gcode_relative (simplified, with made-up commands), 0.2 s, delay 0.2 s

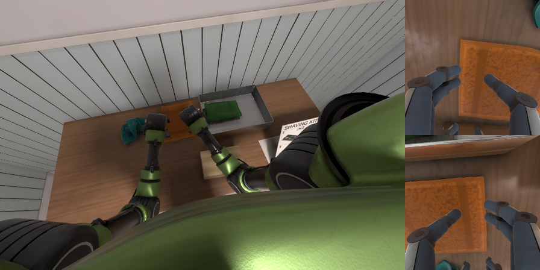R 505 -79 83, 0 0 -100, -100 7 0, 37, tips 0 -27 145, 12 26 147, -12 27 147. L 514 65 82, 0 0 -100, 100 -7 0, 37, tips 0 27 146, 12 -27 147, -12 -26 147. Base. Camera 92 -19 835, 41 -13 -90, -31 -95 0

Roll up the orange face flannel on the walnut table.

T1 G91 G1 X0.0 Y0.5 Z-11.5 A0.0 B0.0 C0.0 S38.7
T2 G91 G1 X0.1 Y0.6 Z-11.5 A0.0 B0.0 C0.0 S38.6
